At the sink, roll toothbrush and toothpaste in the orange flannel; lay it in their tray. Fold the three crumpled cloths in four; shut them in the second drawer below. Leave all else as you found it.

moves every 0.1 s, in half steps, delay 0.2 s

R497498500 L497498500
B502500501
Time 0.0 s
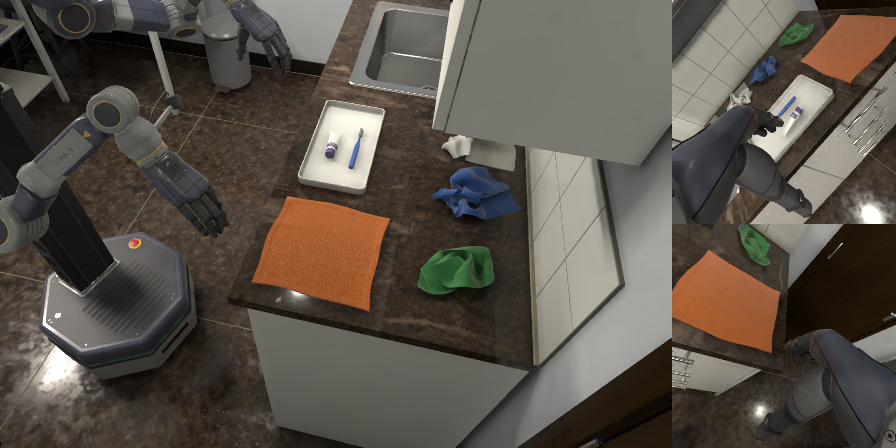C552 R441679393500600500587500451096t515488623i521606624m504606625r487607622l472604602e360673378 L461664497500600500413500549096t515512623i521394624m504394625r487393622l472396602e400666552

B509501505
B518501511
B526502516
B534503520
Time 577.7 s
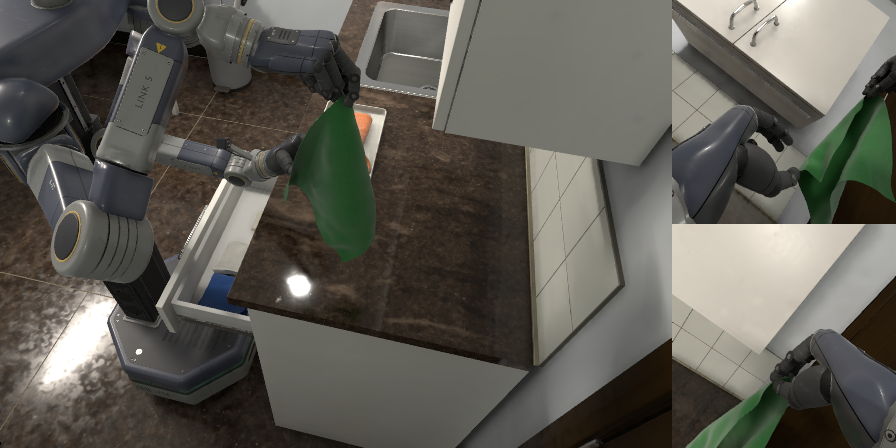C552 R508604387557582492581443489000t515542624i524549625m506553624r490543556l478541551e434621333 L496665412553476419438555444029t515475624i524431626m506431626r490460566l479461560e379694454

L513492465e519492475
L513492470e518494481
L508494484e512496489
Le505498496
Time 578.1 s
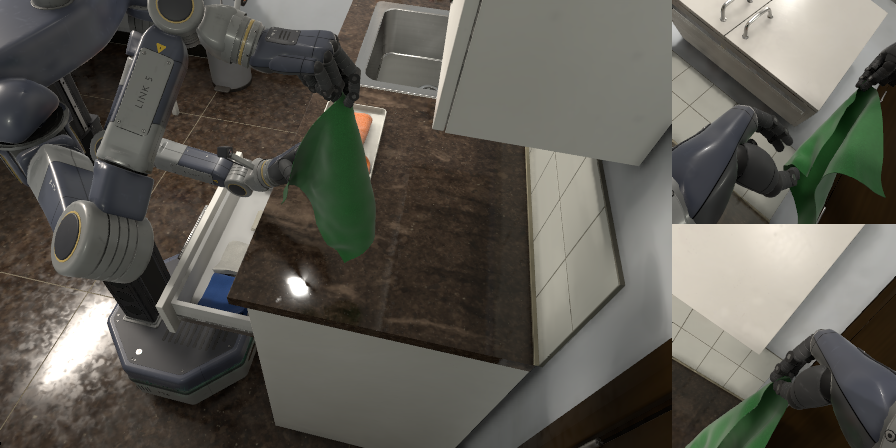C552 R508605387557582492581443488000t515542624i524549625m506553624r490543556l478541551e434621333 L499663404553476419438554443029t515475624i524431626m506431626r490460566l479461560e382691448

hold
hold
hold
hold
hold
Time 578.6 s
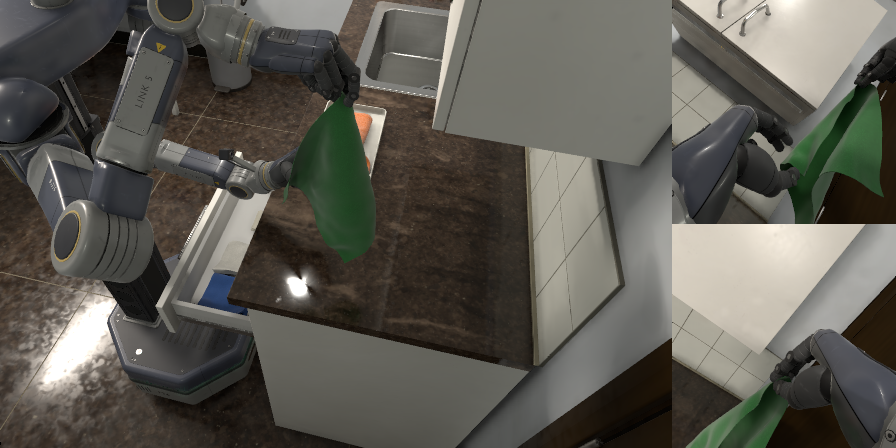C552 R508604387557582492581443489000t515542624i524549625m506553624r490543556l478541551e434621333 L500663402553476419438554443029t515475624i524431626m506431626r490460566l479461560e383691446

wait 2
L499498496
L502496486
L504494479
L506492475
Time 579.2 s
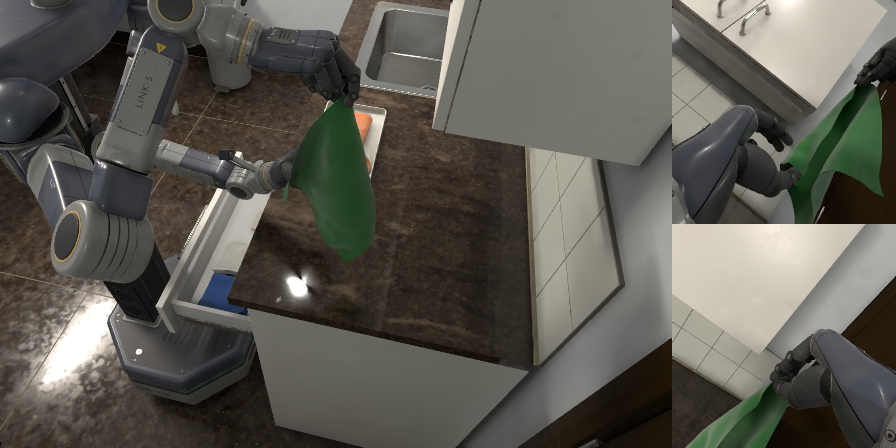C552 R508605387557582492581443489000t515542624i524549625m506553624r490543556l478541551e434621333 L500663402553476419438554443029t515475624i524431626m506431626r490460566l479461560e383691446

L507492477
L508494481
L509494488
L511496492
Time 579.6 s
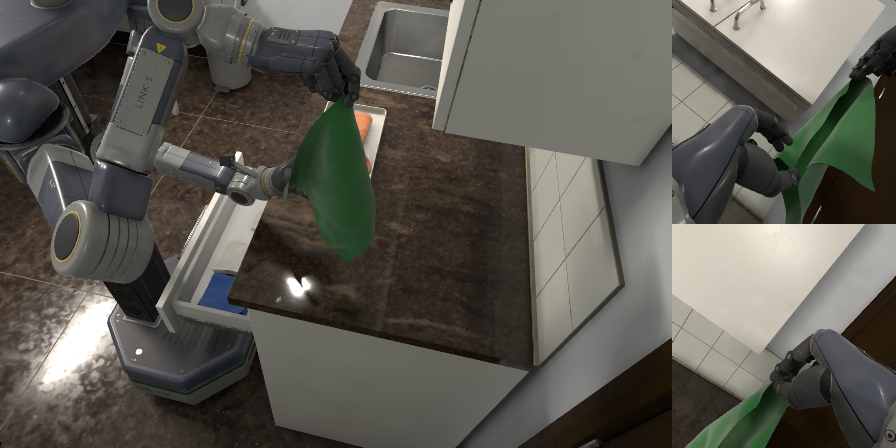C552 R508605387557582492581443488000t515542624i524549625m506553624r490543556l478541551e434621333 L501661396553476419438554443029t515475624i524431626m506431626r490460566l479461560e386688442

L511498492
L511498494e514502495
L508496497e512502496
L506498498e509500496
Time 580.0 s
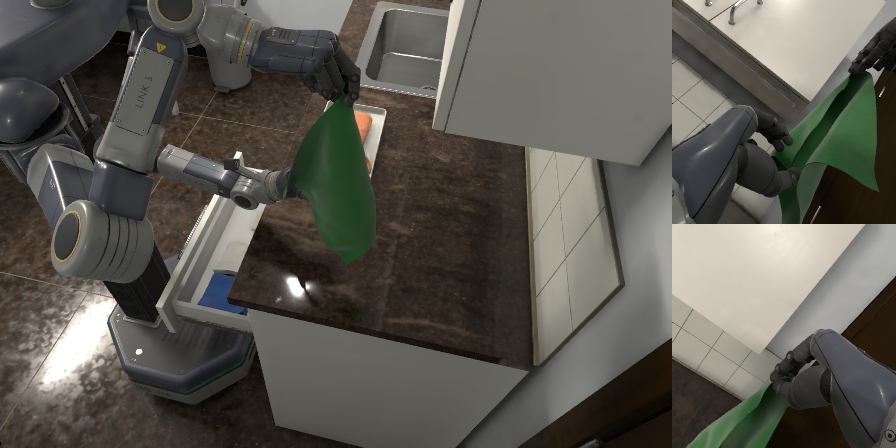C552 R508604387557582492581443489000t515542624i524549625m506553624r490543556l478541551e434621333 L504661393553476419438554443029t515475624i524431626m506431626r490460566l479461560e388687439

Le505500496
hold
hold
hold
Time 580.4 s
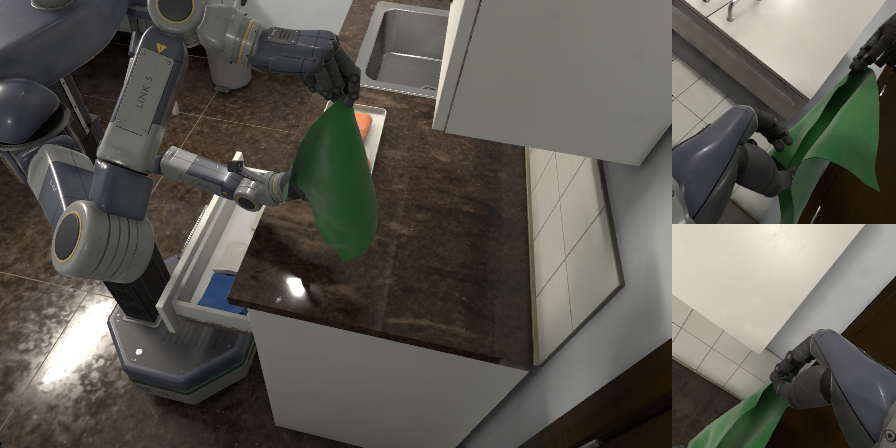C552 R508605387557582492581443489000t515542624i524549625m506553624r490543556l478541551e434621333 L506661392553476419438554443029t515475624i524431626m506431626r490460566l479461560e390687439

hold
hold
hold
hold
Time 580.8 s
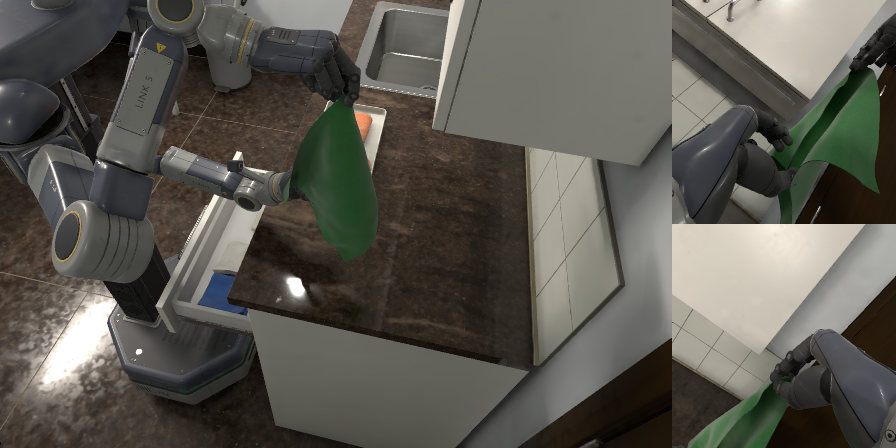C552 R508604387557582492581443489000t515542624i524549625m506553624r490543556l478541551e434621333 L506661392553476419438554443029t515475624i524431626m506431626r490460566l479461560e390687439

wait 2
L500498503500492497500t500499500i500501500m500501500
L500498500502486496500
L499498498504482492500t501494499i500503499m500503499r500500499l500500499
L500498497504478489500t500498500i500503500m500502500r499500500l500501500
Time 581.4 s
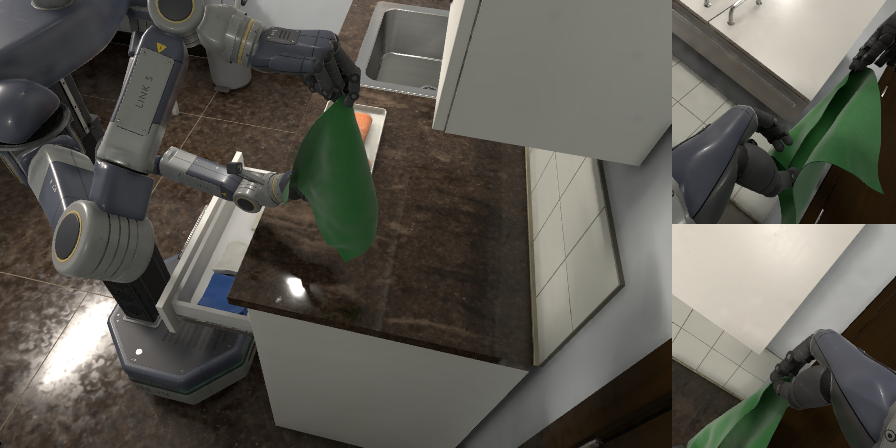C552 R508604387557582492581443489000t515542624i524549625m506553624r490543556l478541551e434621333 L506660392556475421441555441028t515475624i524431626m506432626r490460566l479461560e390686437

L502496499504474489500t501495499i500503499m500503499r500500499l500500499
L502496499506476491500t501491498i499505499m500505499r500500498l500500498
L502498499504480492500t501484495i499508498m500508497r500500497
L500498500502486493500t501487496r500500497l501500497
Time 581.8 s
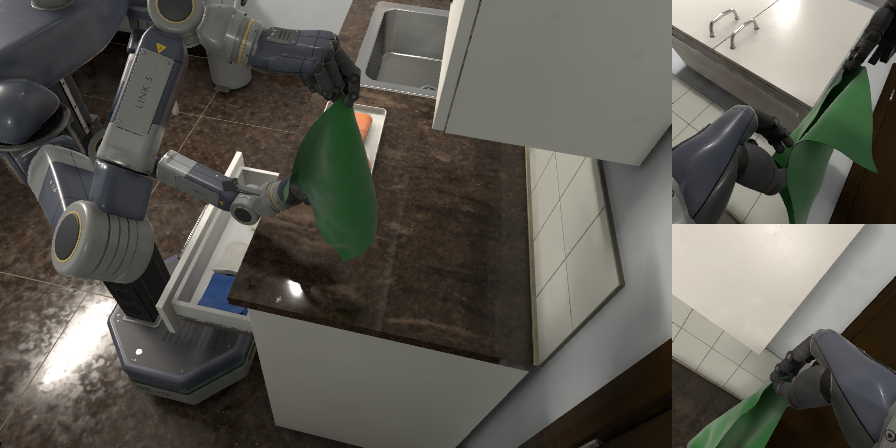C552 R508605387557582492581443489000t515542624i524549625m506553624r490543556l478541551e434621333 L507660392567474431456561434020t515470624i524435625m506435625r490460566l479461559e391678431

Lt500494498m500504499r500500497
Lt500502502i500500501m500500501r500500497l501499498
L497498502500500500500t499506503i500498501m500498502r500500497l500500498
Lr500500497l500500498
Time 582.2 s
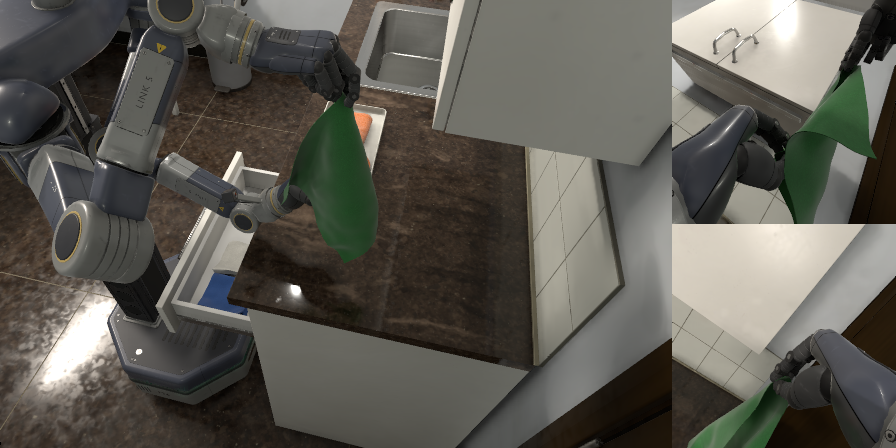C552 R508605387557582492581443489000t515542624i524549625m506553624r490543556l478541551e434621333 L508660391572472436464564432000t516457620i523442623m506442623r490460562l479461556e393675429

Lt499504502i501500501m500500501r500499498l500499498
Lt500503501i501500501m500500501r500498500l500499499
Ll500500501
Li500501500m500501500r500499502l500501502
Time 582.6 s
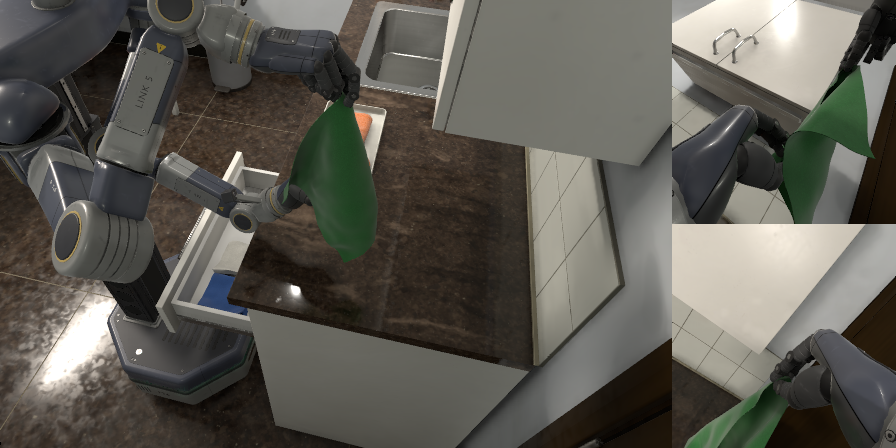C552 R508604387557582492581443489000t515542624i524549625m506553624r490543556l478541551e434621333 L507660391572473436464564432008t515463623i523440625m506440625r490460559l479460553e393675429

Lr500500503l500501503
hold
Lt500501501r500501502
Li500499500m500499500l501500501
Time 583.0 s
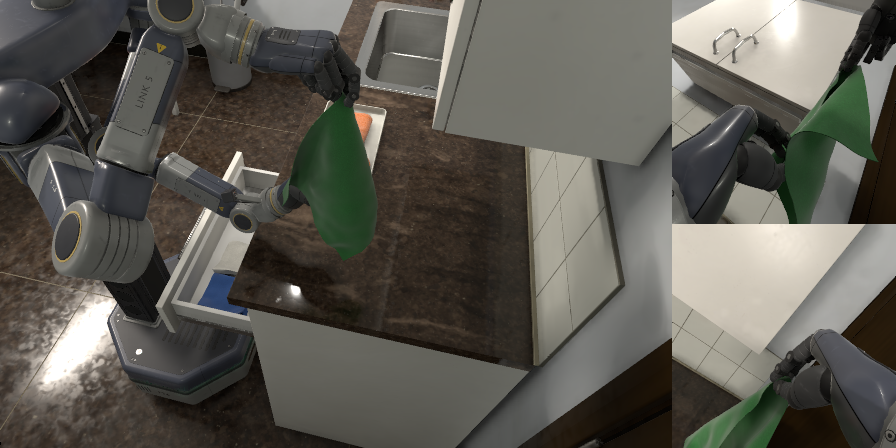C552 R508605387557582492581443489000t515542624i524549625m506553624r490543556l478541551e434621333 L507660391572473436464564432008t516464623i524441625m506441625r490459562l478461556e393675429

Lr500500502l501500501
Li500500501
Li500501500l500500501
Lm500501500
hold
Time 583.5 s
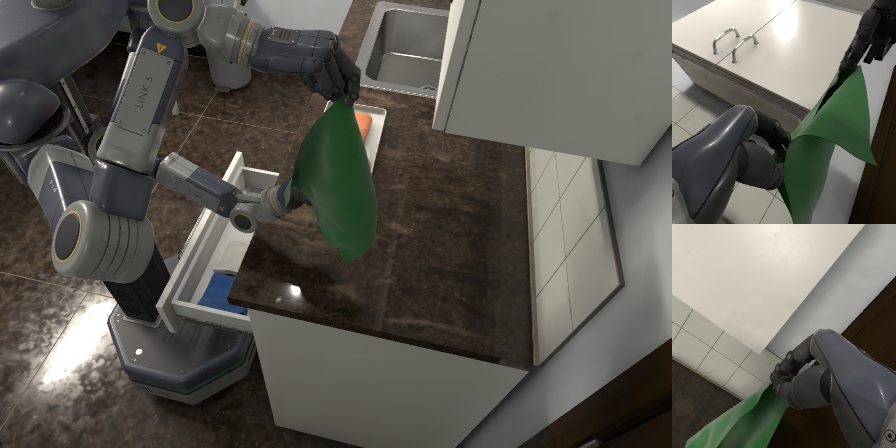C552 R508605387557582492581443489000t515542624i524549625m506553624r490543556l478541551e434621333 L507660391572473436464564432010t515465624i524440626m506440625r491459564l479461557e393675429

Lt500499500
hold
hold
hold
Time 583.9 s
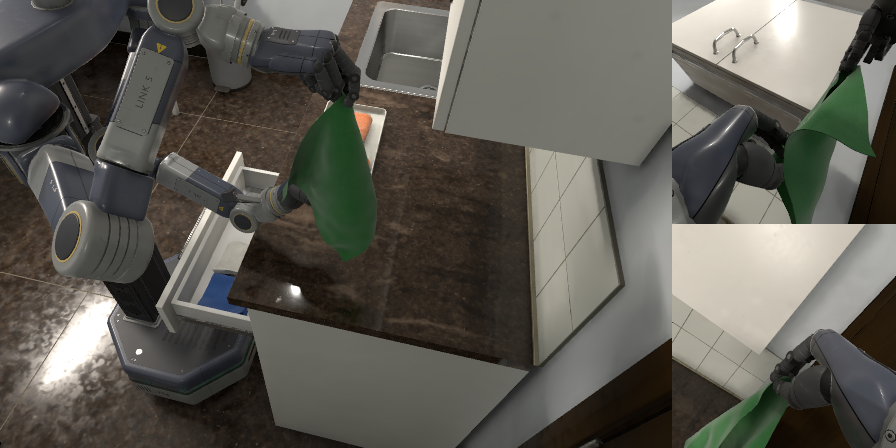C552 R508605387557582492581443489000t515542624i524549625m506553624r490543556l478541551e434621333 L507660391572473436464564432009t515465624i524441625m506441625r491459564l479461558e393675429

hold
Ll500500501
Lt500497500i500503500m500502500r500501502l500500502
Lt500495500i500504500m500504500
Li500504500
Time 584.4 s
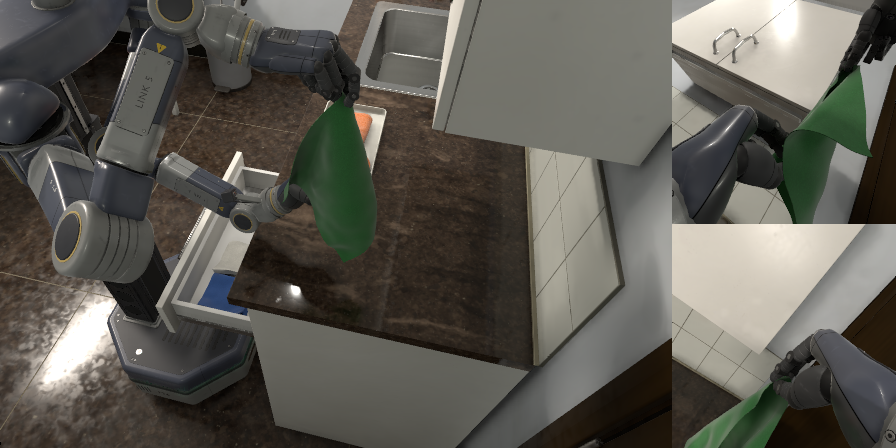C552 R508605387557582492581443489000t515542624i524549625m506553624r490543556l478541551e434621333 L507660391572473436464564432008t515464624i524441625m506441625r491459564l479461558e393675429

Lt499495500i500505500m500504500
Lt499495500i500505500m500504500
Lt500495500i500505500m500504501
Lt500494499i500506499m500505500
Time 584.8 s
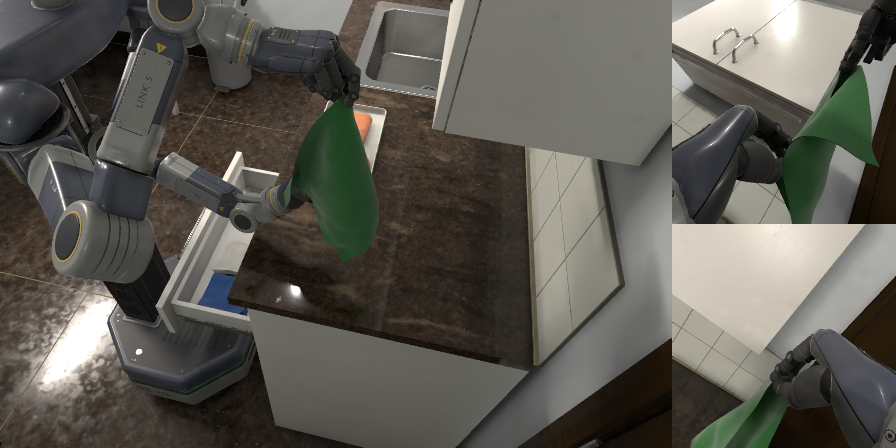C552 R508605387557582492581443489000t515542624i524549625m506553624r490543556l478541551e434621333 L507660391572473436464564432000t515459625i524446626m506446625r491460566l479461560e393675429

Lm500507499
Lt500493498i499504499m499504498
Lt501485495i497507497m499507496r499499498l500500498
Lt501478492i496510496m499510494r500500497
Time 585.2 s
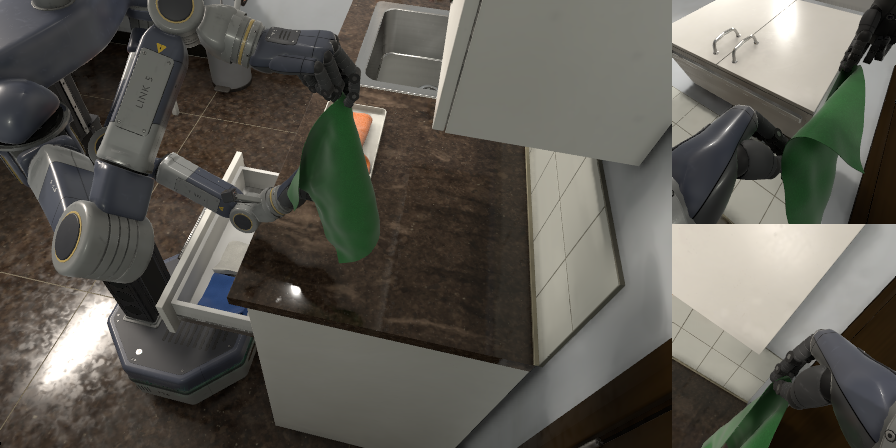C552 R508605387557582492581443489000t515542624i524549625m506553624r490543556l478541551e434621333 L507660391572473436464564432000t515460626i525450626m507448627r491460566l479461560e393675429

Lt501478492r500500497l501500497
Lr500500497
Lr500500497l501499497
Lr500500497
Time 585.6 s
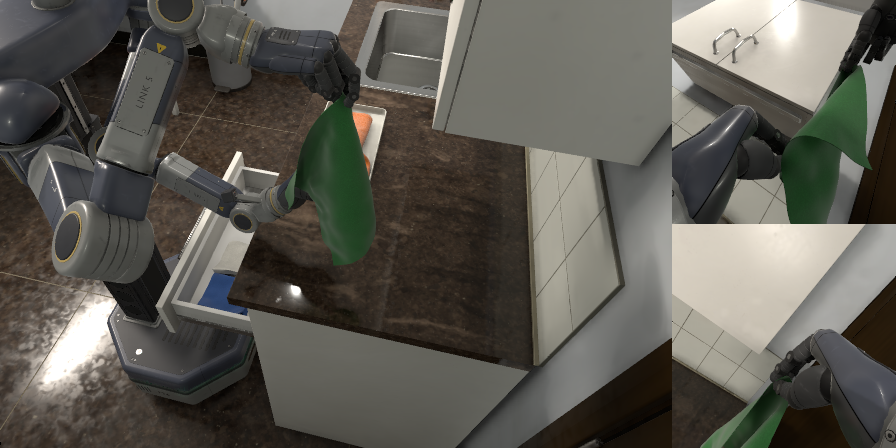C552 R508605387557582492581443489000t515542624i524549625m506553624r490543556l478541551e434621333 L507660391572473436464564432000t516459626i524451625m508449626r490460563l479461557e393675429

Lr500500497l500500498
Lr500500497l500500498
Ll500500498
Lr500499498l500499498
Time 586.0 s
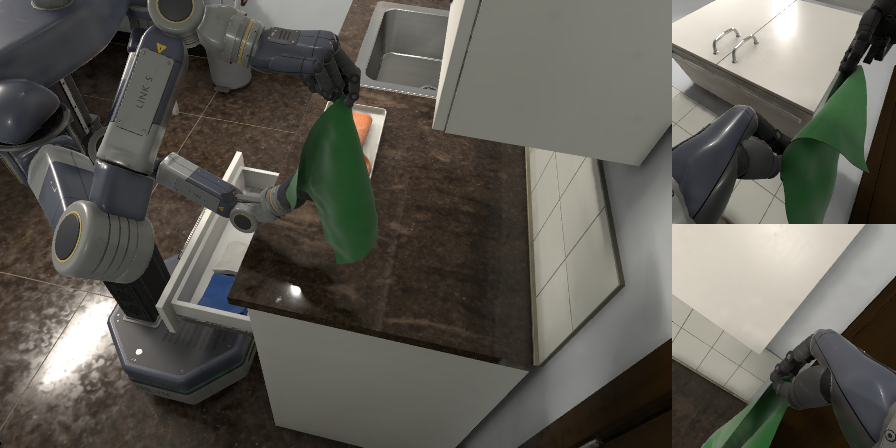C552 R508605387557582492581443489000t515542624i524549625m506553624r490543556l478541551e434621333 L507660391572473436464564432000t516459626i524451625m508449626r490460560l479460554e393675428

Ll500499498
hold
Lr499499499l500499499
hold
Lr499499499
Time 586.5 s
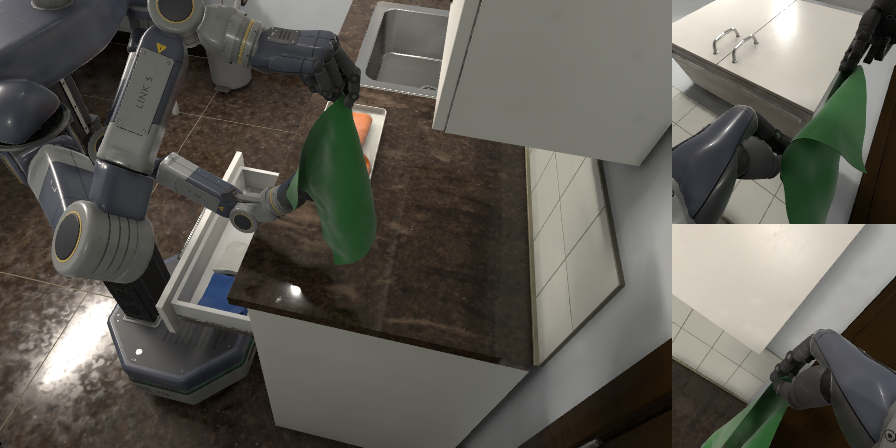C552 R508605387557582492581443489000t515542624i524549625m506553624r490543556l478541551e434621333 L507660391572473436464564432000t516459626i524451625m508449626r491459557l478459551e393675428

Lr500499499
Lr500498499
hold
hold
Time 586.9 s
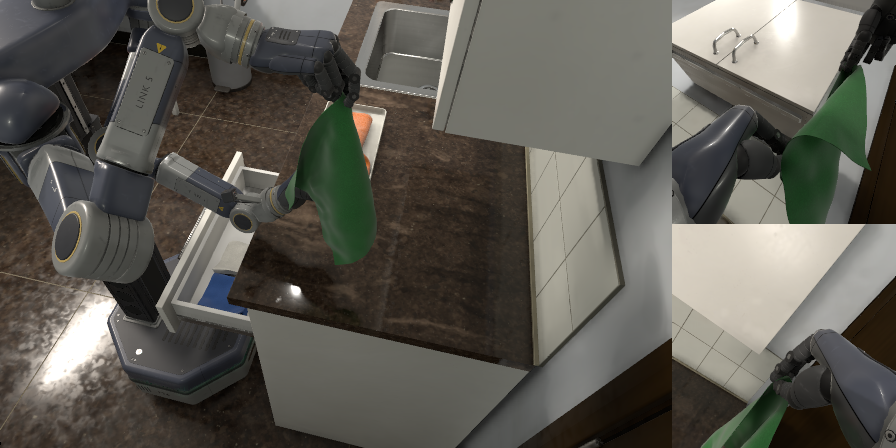C552 R508605387557582492581443489000t515542624i524549625m506553624r490543556l478541551e434621333 L507660391572473436464564432000t516459626i524451625m508449626r490458556l478458551e393675428

R491500512 L495498516500502500500e493514513
R484502522502498499500 L489498531501506502500
R477504530503498500500 L484498545501510504500t501478492
R473504533 L480498553502512506500
R470504536502498503500 L479496559502514506500
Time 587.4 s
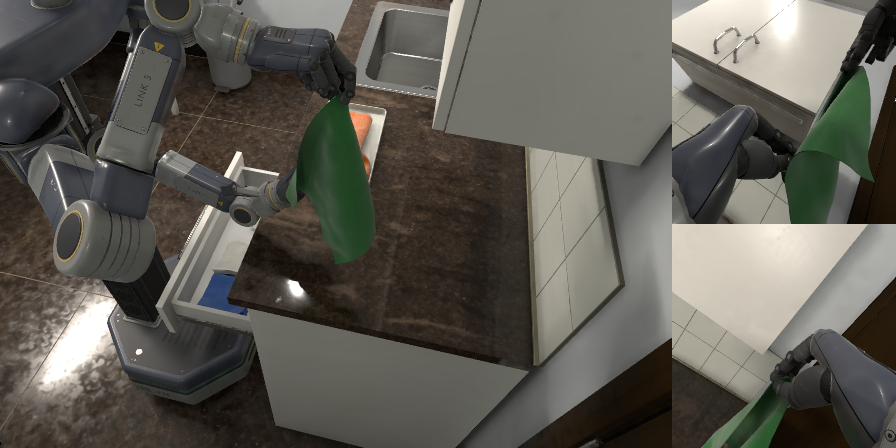C552 R506605390557582493581443489000t515542624i524549625m506553624r490543556l478541551e435621333 L506660395570474433461564434000t516459626i524451625m508448626r490457556l478458551e391677431

R471506537504496502500 L480496563503516508500i497510496
R470508536504498502500 L480496563503516508500e478558570
R470510536504498502500 L480496563505516506500
R471510532504496502500 L481494560505516506500
